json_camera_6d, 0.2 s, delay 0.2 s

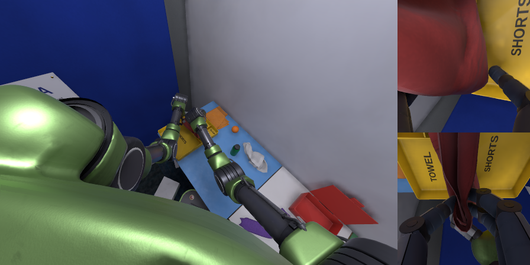R -29 -77 919, -26 22 94, -73 59 -34, 2, tips 0 -13 147, 12 6 148, -12 8 148. L -102 -88 1023, 31 33 89, -84 54 9, 63, tips 0 41 146, 12 -39 146, -12 -39 146. Base. Camera 1001, 0 -49 -87
{"right": {"position": [-0.029, -0.077, 0.919], "rotation": [0.628, 0.778, -0.010, -0.735, 0.589, -0.337], "gripper": 0.002, "thumb": [0.000, -0.013, 0.147], "index": [0.012, 0.006, 0.148], "middle": [-0.012, 0.008, 0.148]}, "left": {"position": [-0.102, -0.088, 1.023], "rotation": [0.456, 0.771, -0.445, -0.835, 0.543, 0.085], "gripper": 0.063, "thumb": [0.000, 0.041, 0.146], "index": [0.012, -0.039, 0.146], "middle": [-0.012, -0.039, 0.146]}, "base": [0.000, 0.000, 0.000]}

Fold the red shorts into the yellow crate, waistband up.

{"right": {"position": [-0.029, -0.077, 0.919], "rotation": [0.628, 0.778, -0.010, -0.735, 0.589, -0.336], "gripper": 0.000, "thumb": [0.000, 0.016, 0.132], "index": [0.012, -0.015, 0.136], "middle": [-0.012, -0.014, 0.137]}, "left": {"position": [-0.102, -0.088, 1.023], "rotation": [0.456, 0.771, -0.445, -0.835, 0.543, 0.085], "gripper": 0.049, "thumb": [0.000, 0.033, 0.146], "index": [0.012, -0.032, 0.146], "middle": [-0.012, -0.032, 0.146]}, "base": [0.000, 0.000, 0.000]}
